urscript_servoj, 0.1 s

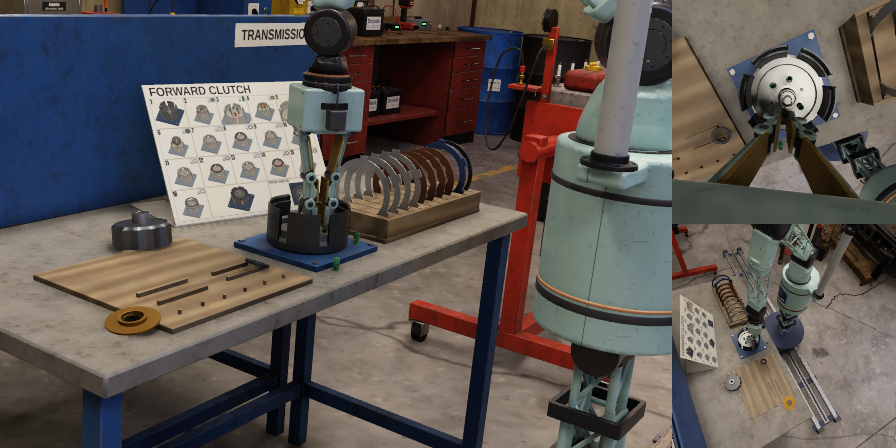R joints -30 43 135 5 2 56, 494 273 72, -1 0 -100, -50 -86 0, 10. Torso joints 241. Camera -522 1673 535, 55 -79 -27, -81 -59 8
servoj([-0.5301, 0.7588, 2.3514, 0.0874, 0.0357, 0.9688])
rq_move(240)
set_torso([0.241])

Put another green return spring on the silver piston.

servoj([-0.5299, 0.7706, 2.3522, 0.1271, 0.0214, 0.9291])
rq_move(255)
